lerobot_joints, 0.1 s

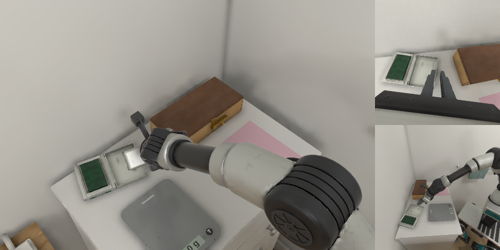R joints -52 45 -4 80 -26 23 44, 547 521 58, 53 28 -80, 47 -88 0, 18. Torso joints 147. Camera -47 371 874, 65 3 -76, 4 -100 0
{"j1.pos": -52.1, "j2.pos": 44.8, "j3.pos": -4.4, "j4.pos": 80.3, "j5.pos": -26.4, "j6.pos": 22.6, "j7.pos": 43.6, "grip.pos": 14, "t1.pos": 146.8}

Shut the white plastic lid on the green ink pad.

{"j1.pos": -52.2, "j2.pos": 47.8, "j3.pos": -4.7, "j4.pos": 78.0, "j5.pos": -26.2, "j6.pos": 22.1, "j7.pos": 44.2, "grip.pos": 14, "t1.pos": 146.8}
